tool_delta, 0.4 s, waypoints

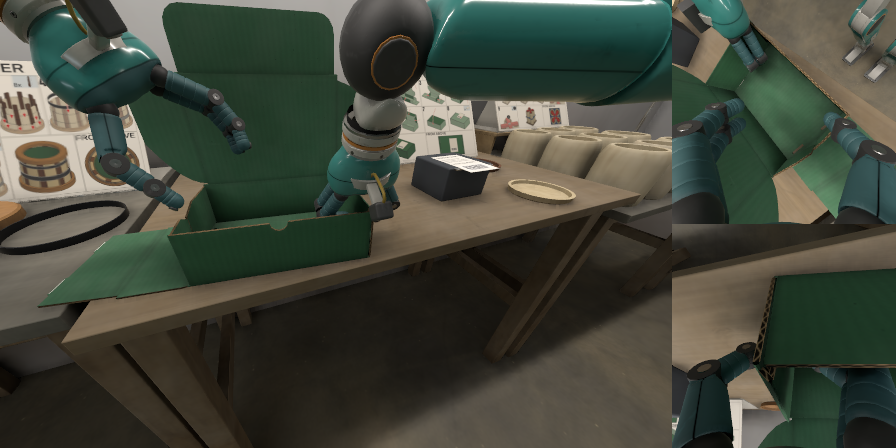R 31 189 314, -3 92 38, -97 5 -22, 10, tips 0 -12 127, 12 15 130, -12 14 130. L -154 78 263, 54 84 9, -50 40 -77, 86, tips 0 53 146, 12 -50 146, -12 -51 147. Base. Head -15 31. Camera 993, 0 52 86, 100 0 0

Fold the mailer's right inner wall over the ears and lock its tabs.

R501499502499501498490t500512494i500488493m500487494 L512478514487484527483t500486500i500512500m500512500 B500500500 E501500
